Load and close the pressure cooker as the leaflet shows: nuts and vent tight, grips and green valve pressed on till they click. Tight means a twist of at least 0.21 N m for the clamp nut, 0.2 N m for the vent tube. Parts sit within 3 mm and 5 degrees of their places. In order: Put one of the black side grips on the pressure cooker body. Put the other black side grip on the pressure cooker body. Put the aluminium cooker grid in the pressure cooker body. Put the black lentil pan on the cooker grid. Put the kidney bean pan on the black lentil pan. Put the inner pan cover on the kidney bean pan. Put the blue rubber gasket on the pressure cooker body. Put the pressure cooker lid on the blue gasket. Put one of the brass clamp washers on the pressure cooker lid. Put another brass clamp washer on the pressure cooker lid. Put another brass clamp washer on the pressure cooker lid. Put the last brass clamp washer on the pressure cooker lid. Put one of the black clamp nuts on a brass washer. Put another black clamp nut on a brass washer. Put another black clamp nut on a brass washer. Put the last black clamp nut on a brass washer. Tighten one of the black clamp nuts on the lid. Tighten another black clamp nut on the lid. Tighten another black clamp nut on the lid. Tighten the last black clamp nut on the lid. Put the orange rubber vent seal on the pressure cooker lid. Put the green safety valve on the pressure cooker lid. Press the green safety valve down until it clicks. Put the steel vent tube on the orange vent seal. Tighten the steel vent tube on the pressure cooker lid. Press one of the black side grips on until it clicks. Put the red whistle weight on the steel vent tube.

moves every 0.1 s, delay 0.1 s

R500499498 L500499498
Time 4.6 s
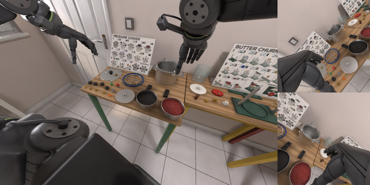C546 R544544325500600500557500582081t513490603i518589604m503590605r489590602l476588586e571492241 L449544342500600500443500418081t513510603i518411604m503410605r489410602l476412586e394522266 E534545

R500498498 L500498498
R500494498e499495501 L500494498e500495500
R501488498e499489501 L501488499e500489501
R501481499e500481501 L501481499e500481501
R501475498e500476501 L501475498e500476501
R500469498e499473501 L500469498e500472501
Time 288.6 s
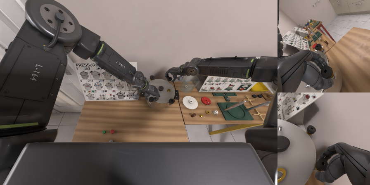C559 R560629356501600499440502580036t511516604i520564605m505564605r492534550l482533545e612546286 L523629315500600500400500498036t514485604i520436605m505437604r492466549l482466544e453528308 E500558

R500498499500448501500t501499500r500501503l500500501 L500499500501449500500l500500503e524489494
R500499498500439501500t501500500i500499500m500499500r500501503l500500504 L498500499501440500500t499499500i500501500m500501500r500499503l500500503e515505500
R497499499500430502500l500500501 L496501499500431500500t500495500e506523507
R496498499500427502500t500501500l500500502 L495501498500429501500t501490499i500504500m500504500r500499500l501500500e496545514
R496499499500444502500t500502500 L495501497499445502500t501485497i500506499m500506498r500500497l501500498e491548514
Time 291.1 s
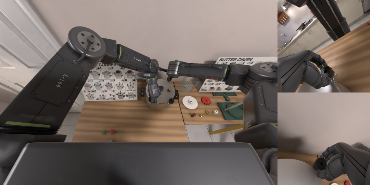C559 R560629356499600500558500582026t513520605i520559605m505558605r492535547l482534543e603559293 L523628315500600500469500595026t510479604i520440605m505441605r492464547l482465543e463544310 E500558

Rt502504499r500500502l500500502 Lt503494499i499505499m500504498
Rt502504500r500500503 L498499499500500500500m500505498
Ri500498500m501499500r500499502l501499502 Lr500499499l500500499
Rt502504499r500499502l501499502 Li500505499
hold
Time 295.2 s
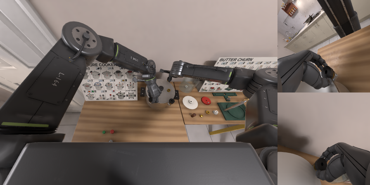C559 R560629356498600499548502588027t512519604i520559605m505558605r492535549l482534544e606561290 L524629315501600500458501591026t511481605i520441605m505443604r492464547l482465543e462542310 E500558

R498498499500462499500t500498500i500504500m500503500 L497500499500461501500t500502500i500499500m500499500
R499499499500439499500t500497500i500504500m500503500e528485476 L497500499500439500500t500503500i499498500m500499500
R499499498500429500500t500496500i500503500m500504500r500500501l500500501 L498499499500429499500t500505500i500496500m500497500
R500499498501432500500t501497500r500500502l500500502 L499498500500431499500
R500498499501440501500r500501504l500500503e509480492 L500498499500439498500m500498500
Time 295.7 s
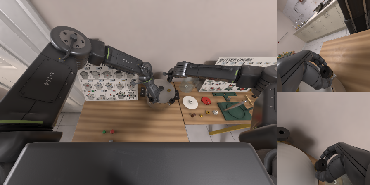C559 R560629356501600498507501600036t511516604i520565605m505563605r492534549l482533545e611556287 L523629315499600501424499566034t511484605i520438605m505439604r492465548l482465543e451542311 E500558

R500498500501448501500 L500498499500447498500i500501500
R501497501501453501500t501500500r500500503l500500502 L499498499500452498500t501500500i500501500r500500502l500501501
R500497502502456501500r500499502e498508502 L498499499500454499500i499500500r500501505l501502504
R500497502502456501500r500499502l501499502e499528500 L498499499500455499500i500499500m500499501l500501503
R499498501501454501500 L498499499500453500500r500500502l501502503e532479489
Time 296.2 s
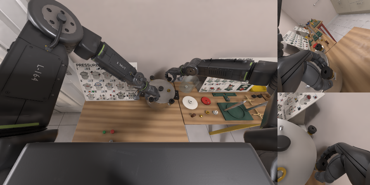C559 R560630356502600499438502578038t512514604i520565605m505565605r492534554l481533548e613550285 L524629315500600500400500496037t511487605i520437605m505437604r492465550l482466544e454528308 E500558

R500498499500445501500i500499500 L499498500500445500500t501499500r500500502l500501504e527489492
R498498499500435502500 L498499500500436500500t501498500r500500503e517505499
R496498499500428502500t500505500i500497500m500498500 L497501499500429500500t501493499i500503500m500503499e508525507
R495498499500430502500t500502500 L495502498500432502500t500499500m500503500e499542513
R496498499500451502500t500504500i500496500m500495500 L494501497500452502500t501497500i500501500m500501500e492542513
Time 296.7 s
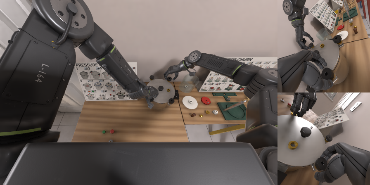C559 R560629357502600500401502513037t512515604i520564605m505565605r492533555l482532550e606562291 L524628316502600500432502427037t512486605i520436605m505437605r492466555l482467550e463524306 E500558

R498498499500480501500i500498500m500499500 L496501496499480502500t502492499i499502500m500502500r500500499l501500499e485532510
R500499498500517499500t501509499i500496499m500497499r500501499l500501499 L498500497500517501500t502485497i499506499m500506498r500500497l501500498e474514506
R500499497500546499500t501514497i499493499m500494499r500500497l500500498 L500500498500546501500t502483497i499508499m500508498
R500499497500565499500t501515496i499492498m500493498 L500499499501565500500t501486497i500506499r500500498l501500498e468487499
R499499498501571500500t503515496i499491498m500494498l501500498 L500498499500571499500t501484496i500508498m500505499r500500498l500500498
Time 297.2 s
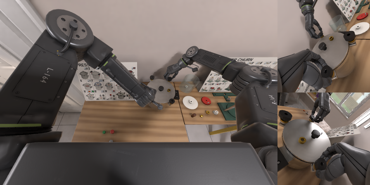C559 R560629356501600500400501492027t511521604i520560605m505559604r492534554l482533549e603563293 L523629315500600500449500414026t513480604i519441605m505443604r492466553l483467548e457534310 E500558

R499499498501567501500t504515496i499490498m500494498r500500498l501501498 L499498499500567499500r500500498
R499498498501559502500r500500498 L499498499500561499500r500500498l500500498
R498498497501553502500t504515496r500500498l500500498 L498498499500555500500t503485496r500500498
R498498497501551502500r500500498l500500498 L499499499500552500500r499500498l500499498
R497498497501551501500 L499498499500551500500e514505501
